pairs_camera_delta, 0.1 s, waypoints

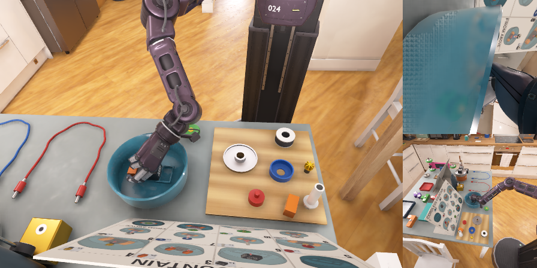R -167 87 650, -74 35 57, -13 76 -63, 47, tips 13 10 104, 20 69 105, 5 69 105, -9 35 51, -18 34 46. Base. Camera 1433, -6 -64 -76

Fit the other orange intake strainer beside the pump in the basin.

position x=+0 y=-1 z=-2 grip=+7 thumb thumb_x=+0 thumb_y=-4 thumb_z=+0 index index_x=+0 index_y=+4 index_z=+0 middle middle_x=+0 middle_y=+4 middle_z=+0 ring ring_x=+0 ring_y=-1 ring_z=+4 little little_x=+1 little_y=-1 little_z=+2 | base forward=+0 left=+0 turn_left=+0.0
